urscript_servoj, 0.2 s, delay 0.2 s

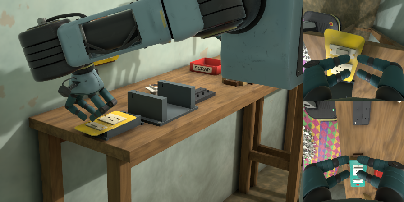R joints 104 91 -104 108 -90 89 -163, 394 -432 144, 0 0 -100, 100 0 0, 14, tips 19 -15 109, 19 15 109, -19 15 109, -19 -15 110. L joints 69 38 -82 93 -98 81 62, 473 130 33, -7 -17 -98, 99 14 -9, 12, tips 19 14 109, 19 -14 109, -19 -14 109, -19 14 109. Torso joints 673. Base. Camera -313 898 434, 59 -75 -31, -79 -62 0
servoj([1.8092, 1.5962, -1.8211, 1.8885, -1.5686, 1.5546, -2.8500]) # right
rq_move(224) # right
set_thumb([0.019, -0.015, 0.109]) # right
set_index([0.019, 0.015, 0.109]) # right
set_middle([-0.019, 0.015, 0.109]) # right
set_ring([-0.019, -0.015, 0.110]) # right
servoj([1.2098, 0.6586, -1.4381, 1.6240, -1.7134, 1.4120, 1.0857]) # left
rq_move(229) # left
set_thumb([0.019, 0.014, 0.109]) # left
set_index([0.019, -0.014, 0.109]) # left
set_middle([-0.019, -0.014, 0.109]) # left
set_ring([-0.019, 0.014, 0.109]) # left
set_torso([0.673])
set_base([0.000, 0.000, 0.0000])

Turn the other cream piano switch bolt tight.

servoj([1.8091, 1.5959, -1.8212, 1.8875, -1.5686, 1.5542, -2.8507]) # right
set_middle([-0.019, 0.016, 0.109]) # right
servoj([1.1895, 0.6994, -1.4334, 1.7242, -1.9139, 1.3802, 2.2136]) # left
rq_move(230) # left
set_base([0.000, 0.000, -0.0001])
